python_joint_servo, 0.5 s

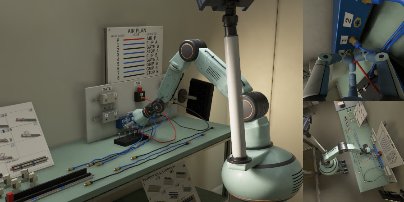R joints 1 41 103 160 28 30, 677 30 58, 81 15 -57, -59 22 -78, 6, tips 0 -9 130, 11 5 133, -12 4 133. Torso joints 275. Base. Camera -790 1548 659, 63 -74 -21, -76 -65 1
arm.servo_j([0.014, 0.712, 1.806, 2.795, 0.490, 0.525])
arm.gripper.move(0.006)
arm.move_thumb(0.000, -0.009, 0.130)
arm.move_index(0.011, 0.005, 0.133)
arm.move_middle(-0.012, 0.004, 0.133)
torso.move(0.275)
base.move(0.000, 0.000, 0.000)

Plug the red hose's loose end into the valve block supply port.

arm.servo_j([0.019, 0.718, 1.775, 2.762, 0.475, 0.551])
arm.gripper.move(0.000)
arm.move_thumb(0.000, 0.001, 0.123)
arm.move_index(-0.009, -0.005, 0.117)
arm.move_middle(0.009, -0.005, 0.116)
